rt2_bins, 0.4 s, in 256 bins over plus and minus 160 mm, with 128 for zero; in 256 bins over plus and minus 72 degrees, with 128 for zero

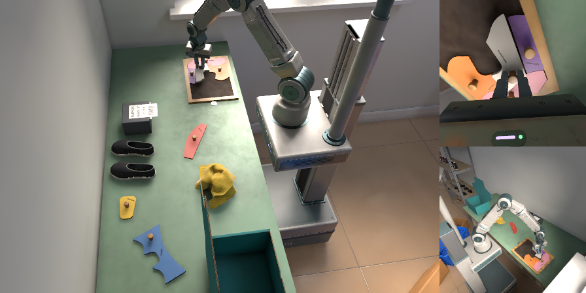R 379 -393 846, -5 -10 -99, 92 -39 -1, 16. Base. Camera 535 1014 1936, -12 -63 -77, -99 16 1

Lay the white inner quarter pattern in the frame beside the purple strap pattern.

0 127 128 121 128 127 128 254 128 128 128
